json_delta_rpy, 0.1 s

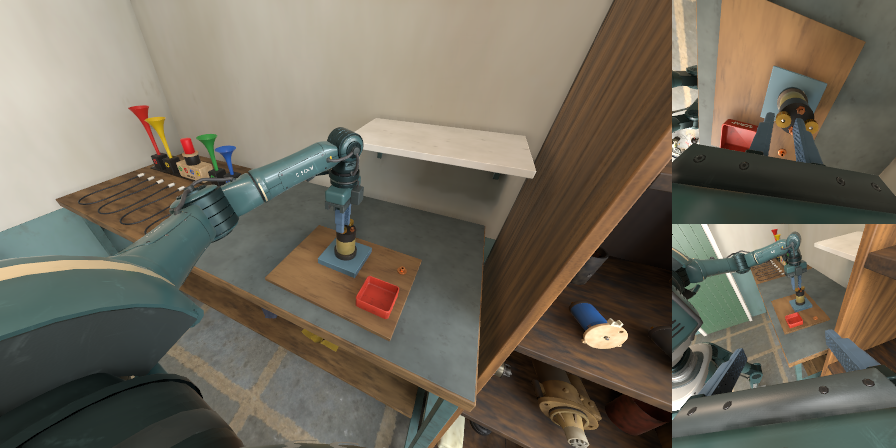R 384 -227 357, 13 89 -43, 99 -11 7, 110. L 550 325 150, 1 1 -100, 99 16 1, 27. Base. Head 34 36. Camera 102 48 536, 67 45 -59, 55 -83 0

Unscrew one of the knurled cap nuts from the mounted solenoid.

{"left": {"position": {"x": -0.4, "y": -0.4, "z": -0.2}, "grip": 0.32}}
